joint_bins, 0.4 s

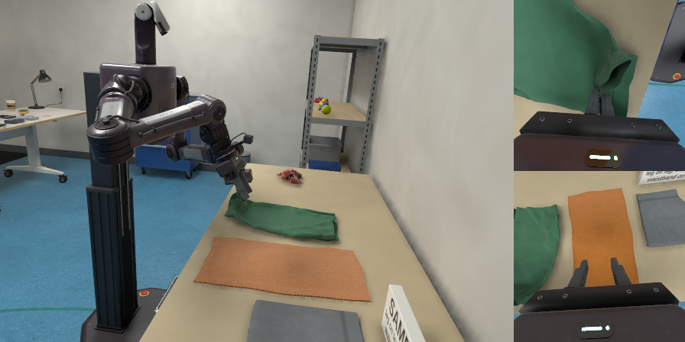R joints 50 66 -46 127 -84 -34 139, 481 -255 1035, 52 -1 -85, -1 -100 0, 42. L joints -4 14 -33 115 29 -95 -84, 409 116 864, 20 1 -98, -98 0 -20, 3. Torso joints 795. Base. Camera 627 -1257 1417, -11 95 -29, 99 14 6

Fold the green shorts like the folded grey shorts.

128 128 128 128 128 128 128 98 136 127 120 123 127 127 136 0 128 125 139 129
